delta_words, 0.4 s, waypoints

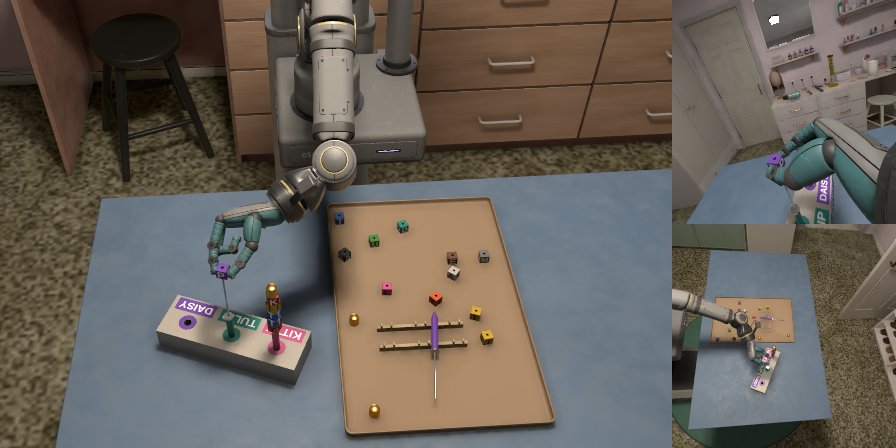R -154 825 724, -27 46 -85, -95 -2 30, 5, tips 14 26 104, 13 50 106, 5 38 54. Base. Camera 1852, 0 71 70, 100 0 0

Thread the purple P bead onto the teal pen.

R left 1 down 15 near 2 tipaway 1 tipleft 2 close 5t501505499i501494498m500500500 B500500500
